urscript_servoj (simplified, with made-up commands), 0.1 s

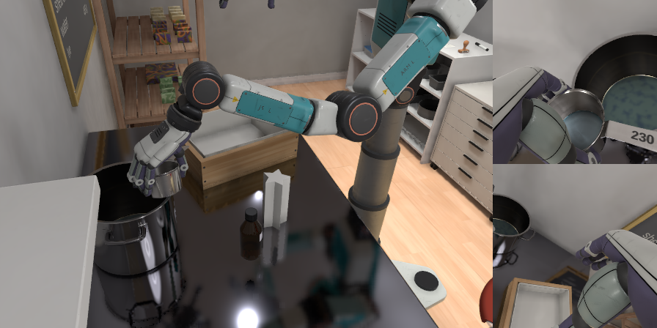R joints 115 18 -90 111 -103 90 -88, 448 58 509, 0 0 -100, 100 0 0, 93, tips 15 -10 122, 21 103 119, 4 105 123, -13 105 119, -28 101 98. L joints 42 22 -2 70 14 -79 15, 656 374 244, -3 -8 -100, -94 -34 6, 72, tips 15 -4 123, 23 -96 121, 4 -86 123, -12 -82 119, -27 -83 106. Torso joints 658. Camera 546 1017 718, -8 -82 -57, -100 10 0
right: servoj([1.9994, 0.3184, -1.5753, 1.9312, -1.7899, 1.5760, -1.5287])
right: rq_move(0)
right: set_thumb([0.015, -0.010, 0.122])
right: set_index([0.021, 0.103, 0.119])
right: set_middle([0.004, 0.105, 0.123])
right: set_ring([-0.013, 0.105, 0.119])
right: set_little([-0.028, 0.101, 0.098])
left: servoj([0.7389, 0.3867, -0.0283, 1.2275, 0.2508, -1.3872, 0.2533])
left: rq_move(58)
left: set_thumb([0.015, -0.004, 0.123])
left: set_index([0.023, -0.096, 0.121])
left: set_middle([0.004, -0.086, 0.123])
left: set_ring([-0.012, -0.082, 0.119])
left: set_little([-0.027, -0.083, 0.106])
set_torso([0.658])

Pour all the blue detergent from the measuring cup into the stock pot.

right: servoj([2.0000, 0.3180, -1.5752, 1.9326, -1.7903, 1.5768, -1.5271])
left: servoj([0.5860, 0.4075, 0.0983, 1.4144, 0.3107, -1.3968, 0.3363])
left: rq_move(99)
left: set_thumb([0.017, -0.041, 0.115])
left: set_index([0.021, -0.070, 0.124])
left: set_middle([0.005, -0.076, 0.122])
left: set_little([-0.027, -0.084, 0.106])
